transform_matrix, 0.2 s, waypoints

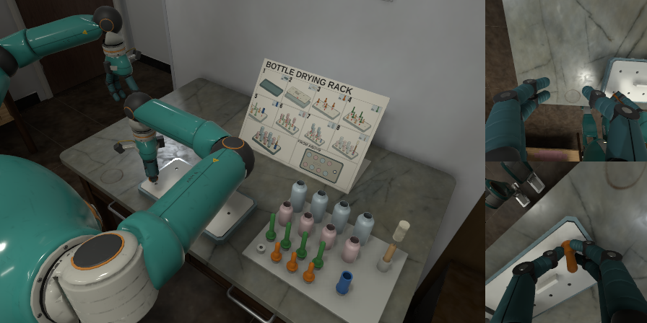R 422 119 826, 0 4 -100, 57 82 3, 7, tips 0 -10 146, 12 13 146, -12 14 146. L 522 313 963, 0 1 -100, 0 -100 -1, 49, tips 0 33 145, 12 -33 146, -12 -33 147. Base. Camera -6 -512 1508, 61 44 -66, 60 -80 1
right matrix: -0.821 0.572 0.003 0.422 0.571 0.820 0.037 0.119 0.019 0.032 -0.999 0.826; gripper: 0.007; thumb: 0.000 -0.010 0.146; index: 0.012 0.013 0.146; middle: -0.012 0.014 0.146
left matrix: 1.000 0.004 0.003 0.522 0.004 -1.000 0.010 0.313 0.003 -0.010 -1.000 0.963; gripper: 0.049; thumb: 0.000 0.033 0.145; index: 0.012 -0.033 0.146; middle: -0.012 -0.033 0.147
base: 0.000 0.000 0.000

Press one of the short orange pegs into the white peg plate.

right matrix: -0.821 0.571 0.009 0.424 0.571 0.820 0.037 0.118 0.013 0.035 -0.999 0.823; gripper: 0.000; thumb: 0.000 0.002 0.140; index: 0.012 0.004 0.142; middle: -0.012 0.005 0.143
left matrix: 1.000 0.004 0.002 0.522 0.004 -1.000 0.009 0.313 0.002 -0.009 -1.000 0.963; thumb: 0.000 0.034 0.145
